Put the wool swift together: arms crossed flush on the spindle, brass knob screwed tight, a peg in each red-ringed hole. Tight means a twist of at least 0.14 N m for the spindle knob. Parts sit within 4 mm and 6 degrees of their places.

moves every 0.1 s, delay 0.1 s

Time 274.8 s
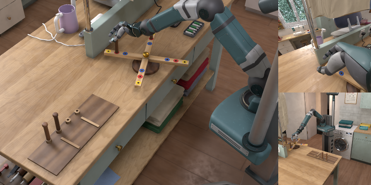C546 R467792615427567489486501599020t515523624i515571625m506543574e567706549

R473512450500491500500
R474511451500491500500
R474511451500491499500
R474511451500491500500
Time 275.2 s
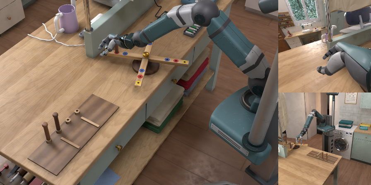C546 R457797595429568481474500597020t515523624i515571625m506543574e561708543

R473511451500491500500
R473511451500491500500
R474511451500491500500
R475511450500491500500
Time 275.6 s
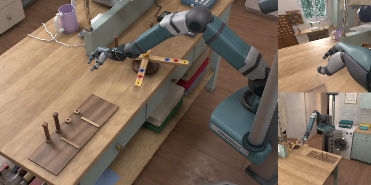C546 R446802575432568472462500593020t515523624i515571625m506543574e555711537

R475512451500491500500
R474512451500492500500
R474512451500492500500
R475511451500492500500
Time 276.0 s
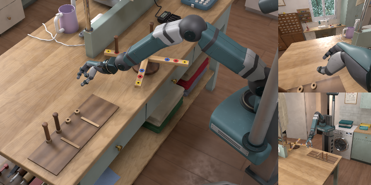C546 R436807555436568464451500587020t515523624i515571625m506543574e549717530

R476511451500492500500
R476512452500492500500
R476512453500492500500
R479510458500493500500
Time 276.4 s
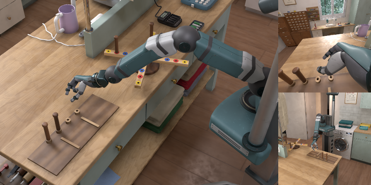C546 R426812535441569457442500581020t515523624i515571625m506543574e543725522

R485508467500495501500
R490505477500497501500
R493504486500498500500
R495501492
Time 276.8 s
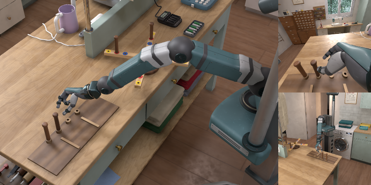C546 R420815523444568454436500577020t515523624i515571625m506543574e541730518

hold
hold
hold
hold
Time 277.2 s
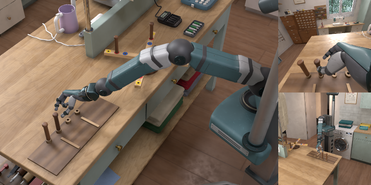C546 R419815521444569453436500577020t515523624i515571625m506543574e541730518

R500500500500500500500
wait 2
R498506497
R495513494500499500500i500501500
R493518492t500505500i500496500m500500499
R492518493500499500500t500503500i500497500m500501500
R494513495t500505499i500496499m500500499
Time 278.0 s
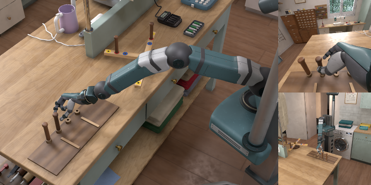C546 R417820519445569452435500576017t515525624i516570625m506543574e538737517

R497507497t500500501i500499500m500500501
R499502499t500505499i500495499m500500499
R500500500t501512497i501488497m500500497
Rt500498500i500501501m500500501
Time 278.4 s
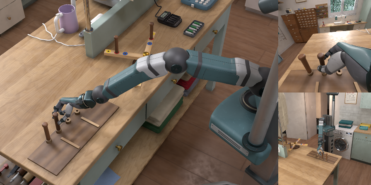C546 R416823518445569452434500575011t515528624i516566624m506544573e538739517

Rt499500501i499501501m500500502
R500500500t500501500i500499500m500500501
Rt501512497i501489497m500500497
Rt500503501i500498501m500500501
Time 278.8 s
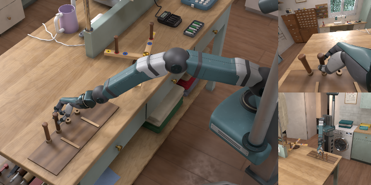C546 R416823518445569452434500575007t515531624i516563624m506543574e538740517

Rt500499501i500502501m500500501
Rt500506498i501495498m500501500
Rt501514495i502486495m500500497
Rt501516494i502485494m500500497
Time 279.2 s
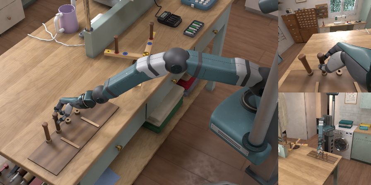C546 R416823518445569452434500575005t516533624i516562624m506544573e538740517

Rt501516495i502485495m500500497
Rm500500497
R500500500t502516495m500500497
Rm500500497
hold
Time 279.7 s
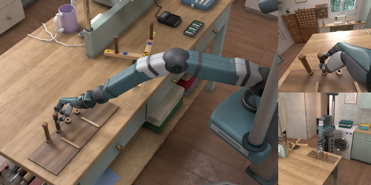C546 R416823518445568452434500575003t515535623i516562624m507544568e538740517

Ri503484495m500500497
hold
R500499500m500500497
R500491500
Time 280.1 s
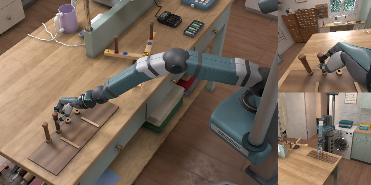C546 R416823518445569452434500575003t516535623i517562625m507544565e538740517

R502483501
R509477506m500501499
R518478513500502500500
R529483523500504500500
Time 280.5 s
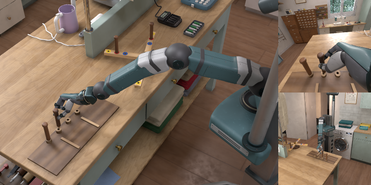C546 R419816520444568453435500576004t516535624i517562625m507545563e540731518

R539490529500505500500
R544493532500505500500
R545494533500506500500
R544494533500506500500
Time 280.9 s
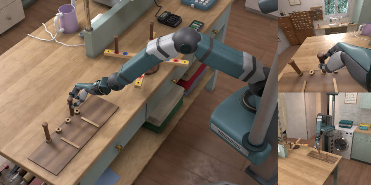C546 R436812533441568457441500581004t516535624i517562625m507545563e547717523

R544495533500507499500
R545495533500507499500
R545495533500507500500
R545494533500507500500
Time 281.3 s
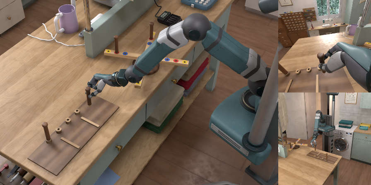C546 R454810547437568463450500586004t516535624i517562625m507545563e555707528

R544495534500508499500
R544495534500508499500
R544495534500509500500
R545495533500509500500
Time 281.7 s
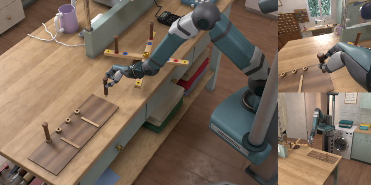C546 R472807560433568471460500592004t516535624i517562625m507545563e564699533

R545496533500509500500
R545496534500509500500
R545496534500510500500
R545496534500510499500
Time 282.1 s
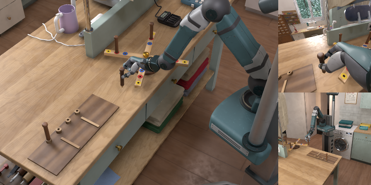C546 R490806574430568480473500596004t516535624i517562625m507545563e572694537

R545496534500511499500
R544497534500511500500t503515494
R544497534500511500500
R545498534500512500500
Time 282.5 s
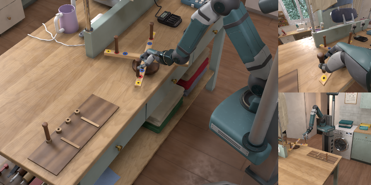C546 R507804588427568491487500599004t516534623i517562625m507545563e580691542

R546499534500512500500
R546500534500512500500
R545501534500512499500
R545502534500512499500
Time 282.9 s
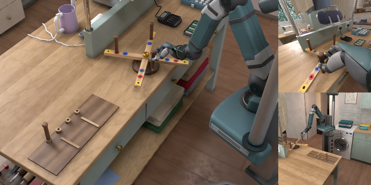C546 R525804601427568503504501600004t517535623i517562625m507545563e588689546

R546502534500512500500
R545503533501512500500
R542503531500511500500
R534503525500509500500
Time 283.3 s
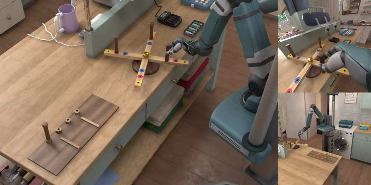C546 R543805615428568515520500598004t517535623i517562625m507545563e594690552

R526502519500507500500
R518502513500505500500
R512501509
R507501505
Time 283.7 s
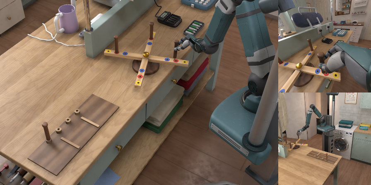C546 R551806621430568520528501596004t517535623i517562625m507545563e597690554

hold
R501500500500500500500
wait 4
R500502500502499499500
R500504500503498499500
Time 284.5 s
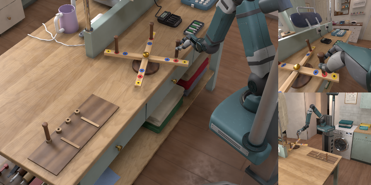C546 R551806621430568521528500596004t517535623i517562625m507545563e597691555

R500505501503498499500
R499504500502499499500
R500504500
R500504500
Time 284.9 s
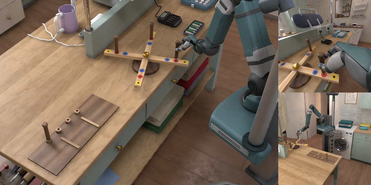C546 R551808621431569522526496596004t517535623i517562625m507545563e596692557

R500505500
R500505500
R500506500
R500506500
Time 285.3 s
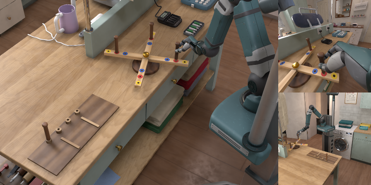C546 R551810621431569522526496596004t517535623i517562625m507545563e595694558

R500505500t501514496i501484494
hold
hold
hold
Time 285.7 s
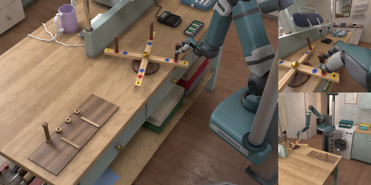C546 R551811621431569522526496596004t517534624i516561624m507545563e594695559

R500503499501500500500
R500506498502500501500
R500508499
R500508500t500516494
